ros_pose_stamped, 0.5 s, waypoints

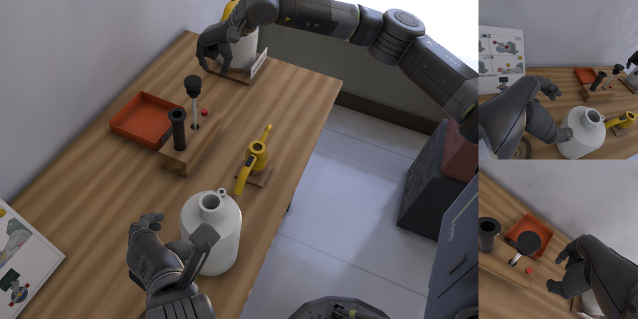R 674 -257 224, -1 0 -100, 100 5 -1, 20, tips 15 22 125, 15 70 126, 6 44 74, -10 41 66, -21 39 59. L 491 188 262, 4 -74 -67, -100 -5 -1, 63, tips 15 -8 124, 24 -86 125, 6 -86 125, -10 -40 67, -21 -40 59. Base. Camera 299 421 821, 24 -58 -78, -89 -45 6
right_pose: {position: {x: 0.6744, y: -0.2569, z: 0.2240}, orientation: {x: -0.691, y: -0.723, z: 0.003, w: 0.004}}
right_gripper: {position: 0.0200}
right_thumb: {thumb_x: 0.0153, thumb_y: 0.0218, thumb_z: 0.1247}
right_index: {index_x: 0.0155, index_y: 0.0697, index_z: 0.1255}
right_middle: {middle_x: 0.0062, middle_y: 0.0439, middle_z: 0.0742}
right_ring: {ring_x: -0.0099, ring_y: 0.0406, ring_z: 0.0656}
right_little: {little_x: -0.0209, little_y: 0.0391, little_z: 0.0595}
left_pose: {position: {x: 0.4915, y: 0.1880, z: 0.2617}, orientation: {x: 0.662, y: -0.630, z: 0.296, w: 0.277}}
left_gripper: {position: 0.0634}
left_thumb: {thumb_x: 0.0152, thumb_y: -0.0079, thumb_z: 0.1244}
left_index: {index_x: 0.0238, index_y: -0.0862, index_z: 0.1253}
left_middle: {middle_x: 0.0061, middle_y: -0.0863, middle_z: 0.1253}
left_ring: {ring_x: -0.0098, ring_y: -0.0403, ring_z: 0.0665}
left_little: {little_x: -0.0209, little_y: -0.0395, little_z: 0.0592}
base: {forward: 0.0000, left: 0.0000, turn_left: 0.000}

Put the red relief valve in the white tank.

right_pose: {position: {x: 0.6949, y: -0.2376, z: 0.1283}, orientation: {x: -0.691, y: -0.723, z: 0.000, w: 0.001}}
right_gripper: {position: 0.0197}
right_thumb: {thumb_x: 0.0154, thumb_y: 0.0227, thumb_z: 0.1247}
right_index: {index_x: 0.0153, index_y: 0.0704, index_z: 0.1257}
right_middle: {middle_x: 0.0061, middle_y: 0.0431, middle_z: 0.0745}
right_ring: {ring_x: -0.0100, ring_y: 0.0408, ring_z: 0.0654}
right_little: {little_x: -0.0205, little_y: 0.0391, little_z: 0.0597}
left_pose: {position: {x: 0.4858, y: 0.1367, z: 0.2221}, orientation: {x: 0.616, y: -0.576, z: 0.391, w: 0.369}}
left_gripper: {position: 0.0637}
left_thumb: {thumb_x: 0.0153, thumb_y: -0.0076, thumb_z: 0.1244}
left_index: {index_x: 0.0237, index_y: -0.0862, index_z: 0.1246}
left_middle: {middle_x: 0.0059, middle_y: -0.0864, middle_z: 0.1253}
left_ring: {ring_x: -0.0099, ring_y: -0.0403, ring_z: 0.0667}
left_little: {little_x: -0.0206, little_y: -0.0396, little_z: 0.0592}
base: {forward: 0.0000, left: 0.0001, turn_left: 0.000}
